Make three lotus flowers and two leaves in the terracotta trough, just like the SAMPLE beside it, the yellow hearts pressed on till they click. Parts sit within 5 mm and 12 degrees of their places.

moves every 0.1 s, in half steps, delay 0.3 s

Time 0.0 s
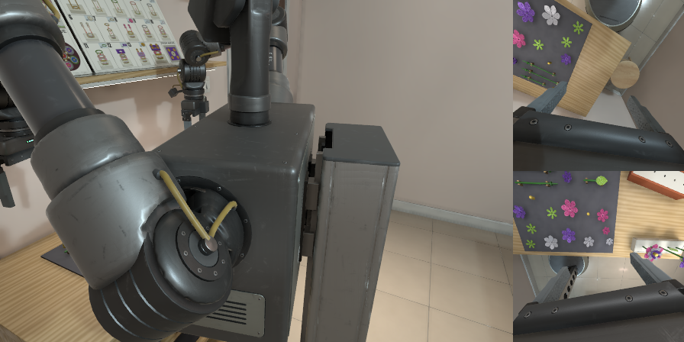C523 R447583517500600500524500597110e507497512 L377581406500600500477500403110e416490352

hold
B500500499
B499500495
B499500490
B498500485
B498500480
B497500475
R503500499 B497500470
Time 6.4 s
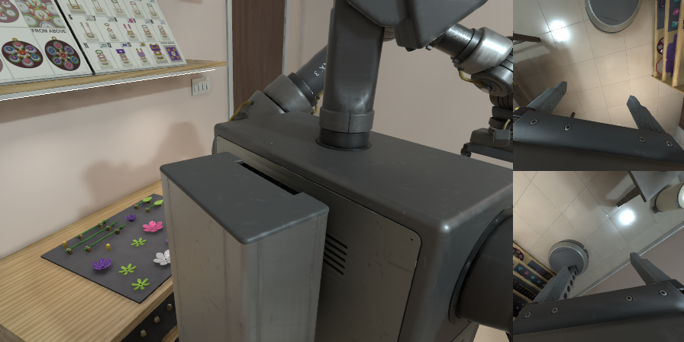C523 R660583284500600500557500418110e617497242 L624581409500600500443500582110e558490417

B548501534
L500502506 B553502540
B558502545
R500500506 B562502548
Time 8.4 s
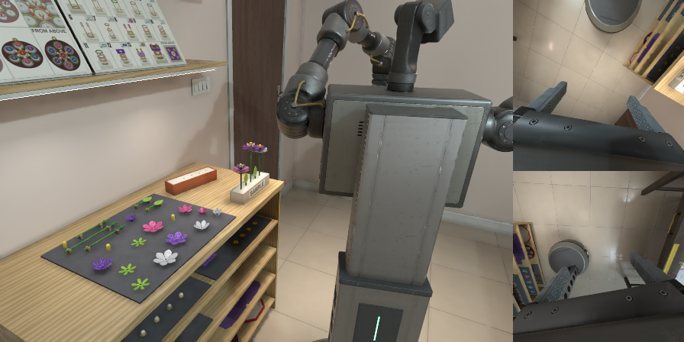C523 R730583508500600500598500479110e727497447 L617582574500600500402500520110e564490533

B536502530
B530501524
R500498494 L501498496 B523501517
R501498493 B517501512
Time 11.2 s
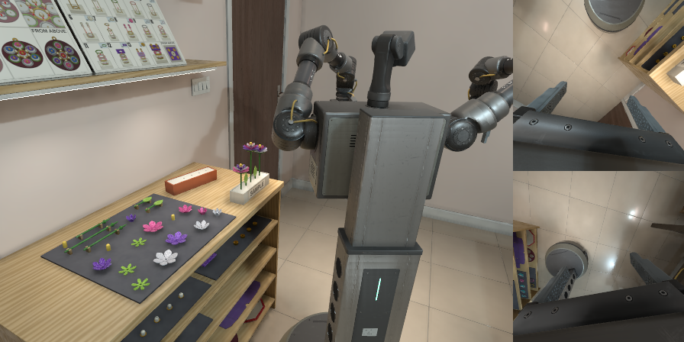C523 R719603567500600500600500499110e728516507 L596601610500600500400500501110e552509561

R500542500e500542500 L499544499e500542500
R499542499e500542500 L500542500e500542500
R499540499e500542500 L500540500e500542500
R500538500e499540499 L500538500e500540497
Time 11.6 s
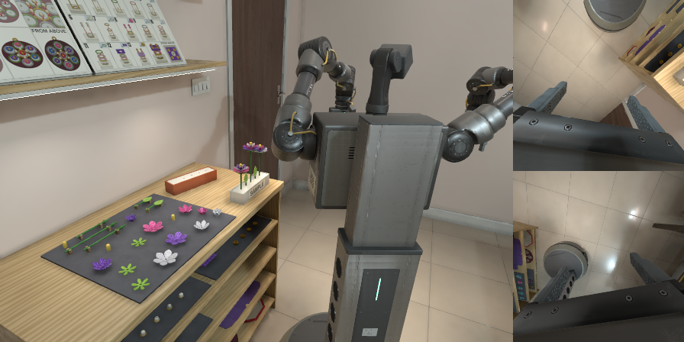C523 R719612567500600500600500499110e728525507 L596610610500600500400500501110e552518561

R500530500e494536497 L499530499e500538494
R500516500e494522497 L499518499e500524494
L500504500e499510499
hold
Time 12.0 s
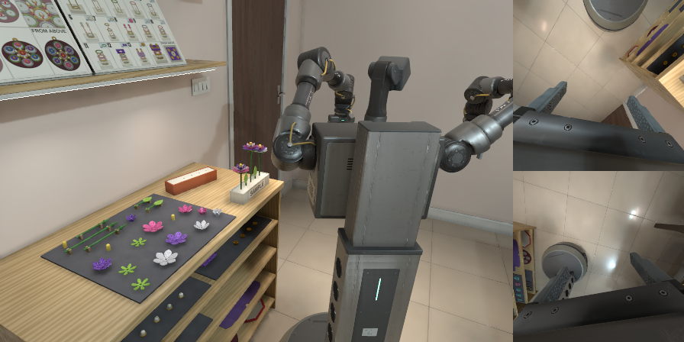C523 R719620567500600500600500499110e728534507 L596619610500600500400500501110e552526561

hold
hold
hold
E501500
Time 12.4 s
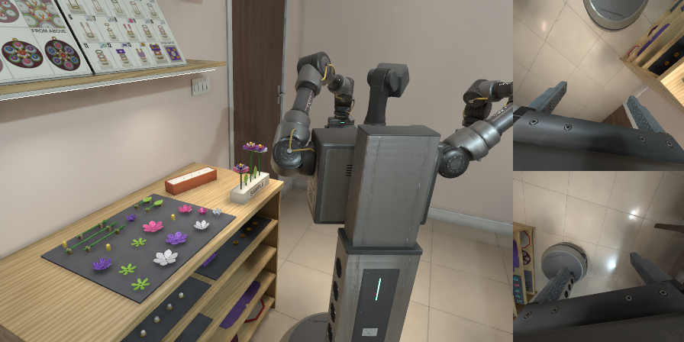C523 R719622567500600500600500498110e728536507 L596621610500600500400500501110e551529560

E512498
E532495
E559491
E587486
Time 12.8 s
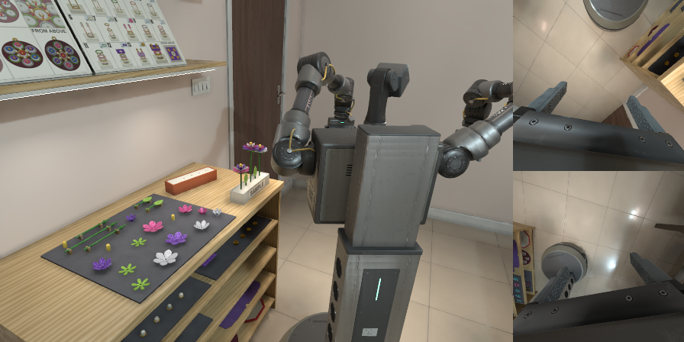C523 R719622567500600500600500499110e728537507 L596621610500600500400500501110e551529560

E614482
E636478
E654476
E666474
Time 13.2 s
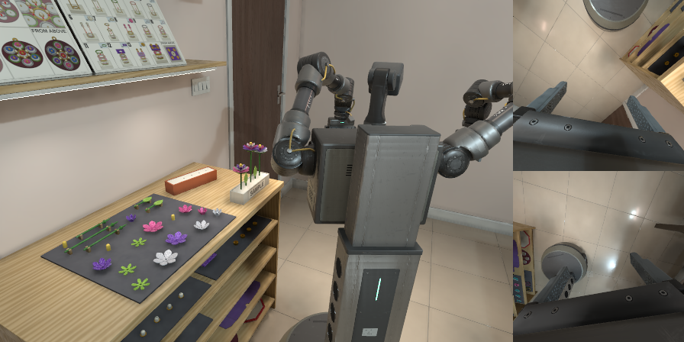C523 R719622567500600500600500499110e728537507 L596621610500600500400500501110e551529560

E673473
E673473
R498500499 E666474
E654475
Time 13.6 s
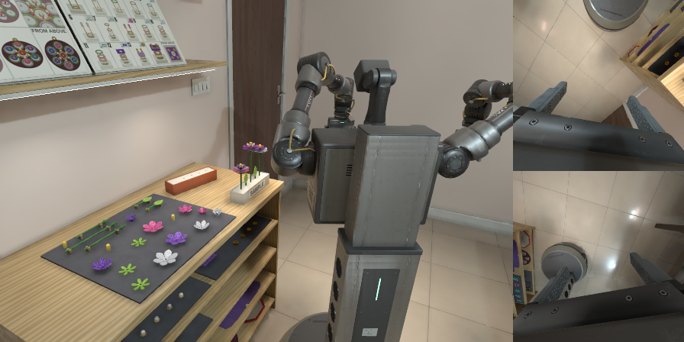C523 R719622567500600500600500499110e728537507 L596621610500600500400500501110e551529560

E636478
E613482
E586486
E557491
